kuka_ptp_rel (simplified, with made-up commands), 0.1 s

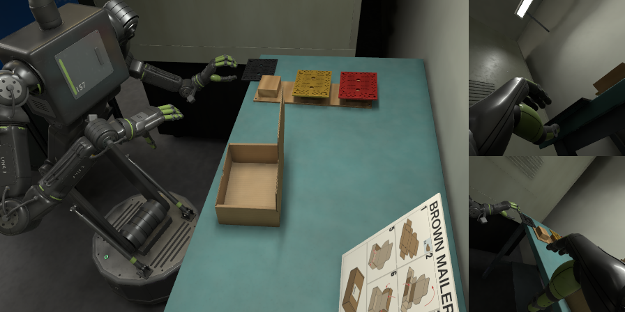R joints 28 39 -45 134 66 -52 -13, 314 19 967, 10 46 -88, 17 86 48, 96, tips 15 -12 123, 21 101 126, 4 106 125, -12 106 121, -28 104 102. L joints -41 14 26 89 31 60 0, 247 525 857, 86 49 -14, -13 -6 -99, 39, tips 15 -20 125, 21 -74 125, 4 -74 125, -13 -75 121, -27 -77 109. Torso joints 432. Base. Camera 1015 -592 1690, -43 58 -69, 86 50 -11

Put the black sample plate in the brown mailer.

L: PTP_REL {A1 0.83, A2 0.44, A3 0.01, A4 -0.45, A5 0.08, A6 -0.52, A7 -0.06}
L: GRIP(38.2)
L: SET_thumb({thumb_x -0.4, thumb_y -2.1, thumb_z -0.3})
L: SET_index({index_x 0.0, index_y 1.0, index_z -0.3})
L: SET_ring({ring_x 0.0, ring_y 2.9, ring_z 0.0})
L: SET_little({little_x 0.0, little_y 2.4, little_z 0.0})
